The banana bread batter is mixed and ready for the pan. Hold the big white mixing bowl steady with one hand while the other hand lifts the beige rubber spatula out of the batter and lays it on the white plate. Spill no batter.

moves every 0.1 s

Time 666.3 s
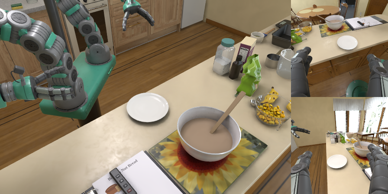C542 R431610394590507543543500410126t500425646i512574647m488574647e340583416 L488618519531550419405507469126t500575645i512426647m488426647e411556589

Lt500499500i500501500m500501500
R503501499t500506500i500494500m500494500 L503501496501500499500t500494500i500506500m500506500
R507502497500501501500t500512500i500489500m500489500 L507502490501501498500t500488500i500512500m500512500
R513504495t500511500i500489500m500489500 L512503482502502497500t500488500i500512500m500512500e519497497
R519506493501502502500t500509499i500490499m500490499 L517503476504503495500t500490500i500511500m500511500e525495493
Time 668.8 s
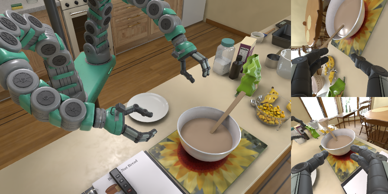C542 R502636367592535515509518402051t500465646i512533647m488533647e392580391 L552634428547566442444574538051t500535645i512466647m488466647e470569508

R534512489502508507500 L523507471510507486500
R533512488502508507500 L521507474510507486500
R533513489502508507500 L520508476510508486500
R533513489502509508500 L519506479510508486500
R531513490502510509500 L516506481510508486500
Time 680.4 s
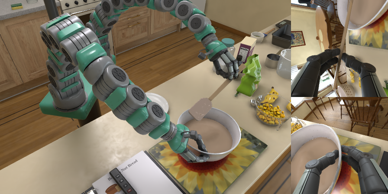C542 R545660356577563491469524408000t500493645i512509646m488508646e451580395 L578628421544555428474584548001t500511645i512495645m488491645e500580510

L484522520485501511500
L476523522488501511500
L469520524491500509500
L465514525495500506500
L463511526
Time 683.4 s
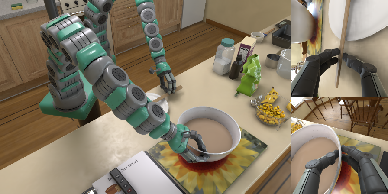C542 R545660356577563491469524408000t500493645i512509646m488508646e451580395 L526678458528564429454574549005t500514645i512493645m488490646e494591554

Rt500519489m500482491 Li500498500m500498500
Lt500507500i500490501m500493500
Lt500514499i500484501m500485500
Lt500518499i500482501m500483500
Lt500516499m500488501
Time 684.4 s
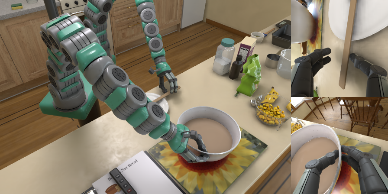C542 R545660356577563491469524408000t500493645i512509646m488508646e451580395 L526678458528564429454574549042t500531645i512472647m488472647e494591554

Lt500497500
Rt500513494i500488495m500488495 L500500501
Rt500503499i500497499m500497499 L499500504
Rt500499500i500501500m500501500 L496500509
Rt500499500i500501500m500501500 L493500517
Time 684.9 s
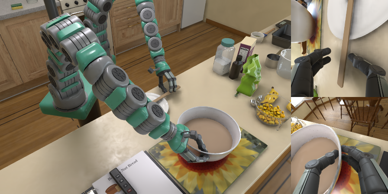C542 R545660356577563491469524408002t500491645i512510647m488510647e451580395 L525678461528564429454574549040t500529645i512472647m488472647e493591555

Rt500498499i500502499m500502499 L491497524t500504500i500496500m500496500
Rt500498499i500502499m500502499 L490490528t500510500i500490500m500490500
R499499500t500492500i500507500m500507500 L489482527
R494495500t500487500i500512500m500512500 L492473520
R488490501t500495501i500504501m500504501 L496467513
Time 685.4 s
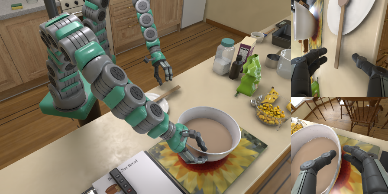C542 R544658356577563491469524408019t500482645i512518646m488518646e450580395 L520669473528564429454574549058t500539645i512463647m488463647e486585568

R480481503t500494500i500506500m500506500 L499462507
R475474504t500491500i500508500m500508500 L499463503
R472469504501500501500t500485500i500514500m500514500e481475519 L500467501
R474467504m500512500 L499473500
R477470502 L500481499500500500500
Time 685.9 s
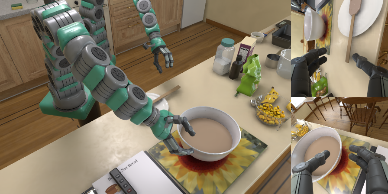C542 R531644358577564490468524408046t500468645i512531647m488531647e440569403 L520652475528565429454574549059t500539645i512463647m488462647e474570568

R482474502 L501489499
R488481501
R494489501500500500500 L500499500
R498496501
hold
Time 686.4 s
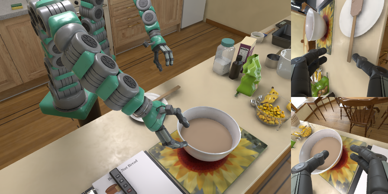C542 R526636359577564490469524408049t500466645i512533647m488533647e435563407 L520650474528565429454574549059t500539645i512463647m488462647e473568567

hold
hold
hold
hold
hold
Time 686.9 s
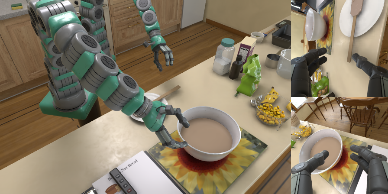C542 R526637359577564491469524408049t500466645i512533647m488533647e435564407 L520650474528565429454574549059t500539645i512463647m488462647e473568567

hold
hold
hold
hold
hold
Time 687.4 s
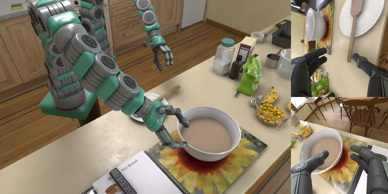C542 R526637359577564491469524408049t500466645i512533647m488533647e435564407 L520650474528565429454574549059t500539645i512463647m488462647e473568567

hold
hold
hold
hold
hold
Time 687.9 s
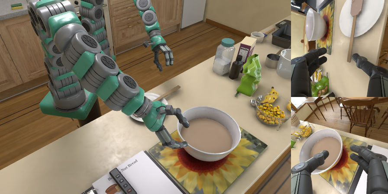C542 R526637359577564491469524408049t500466645i512533647m488533647e435564407 L520650474528565429454574549059t500539645i512463647m488462647e473568567

done
